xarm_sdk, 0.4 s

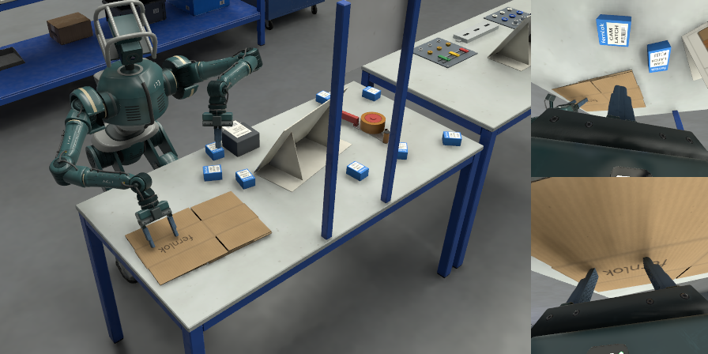R 649 -266 27, 56 -1 -83, 6 100 3, 80. L 483 94 173, 32 -27 -91, 65 76 0, 0. Base. Camera 2079 -978 1468, -62 50 -60, 63 77 -1
right.set_servo_cartesian([648.7, -266.4, 26.6, 177.8, 34.0, 175.2])
right.set_gripper_position(621)
left.set_servo_cartesian([482.7, 93.6, 173.2, 179.9, 25.0, 139.8])
left.set_gripper_position(0)
base.move(0.0, 0.0, 0.0)

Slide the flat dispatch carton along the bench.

right.set_servo_cartesian([574.2, -295.9, 15.9, 179.6, 26.8, 177.8])
right.set_gripper_position(618)
left.set_servo_cartesian([483.4, 93.2, 172.9, 179.9, 24.9, 139.8])
left.set_gripper_position(3)
